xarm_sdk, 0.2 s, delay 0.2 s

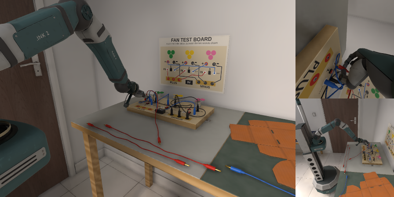R 798 -103 58, 59 -63 -50, 73 68 0, 0, tips 18 36 106, 20 56 108, 7 45 63. Base. Camera -124 -415 364, 90 30 -31, 31 -95 -3
arm.set_servo_cartesian([797.9, -103.2, 58.4, -179.8, 59.8, 133.3])
arm.set_gripper_position(0)
arm.move_thumb(18.0, 36.1, 106.3)
arm.move_index(20.1, 55.7, 108.4)
arm.move_middle(6.5, 44.8, 62.9)
base.move(0.0, 0.0, 0.0)

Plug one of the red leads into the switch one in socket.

arm.set_servo_cartesian([797.8, -100.4, 57.7, -179.8, 59.8, 133.3])
arm.set_gripper_position(3)
arm.move_thumb(19.7, 42.5, 103.5)
arm.move_index(20.5, 48.7, 104.3)
arm.move_middle(6.5, 44.7, 63.0)
base.move(0.1, 0.0, 0.0)
